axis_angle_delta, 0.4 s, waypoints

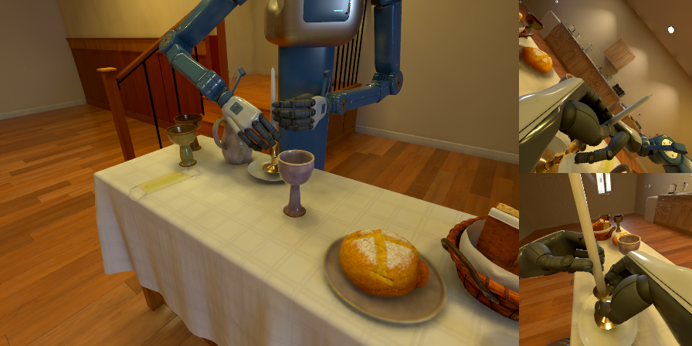R 427 -246 146, -17 63 -76, 96 26 0, 29, tips 21 40 176, 30 94 179, 6 85 178, -17 84 173, -39 87 155. L 429 -228 255, 0 -100 2, -100 0 -5, 10, tips 20 -50 176, 29 -81 178, 6 -81 177, -18 -79 173, -39 -79 155. Camera 1370 -365 492, -89 7 -46, 9 100 -3

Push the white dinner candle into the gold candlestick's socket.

right position: 0.0 -0.1 -1.0; rotation: -0.59 -0.37 -0.72 0.2; gripper: 1.4; thumb: 0.4 2.5 -0.7; index: -0.1 -1.7 -0.5; middle: 0.0 -0.6 -0.3; ring: 0.0 0.0 0.0; little: 0.1 0.0 0.0
left position: 0.0 0.1 -1.1; rotation: 0.93 -0.21 0.31 0.1; gripper: 0.0; thumb: -0.2 -2.5 -0.9; index: -0.1 1.7 -0.7; middle: 0.0 0.7 -0.3; ring: 0.0 0.4 -0.2; little: 0.0 0.0 0.0
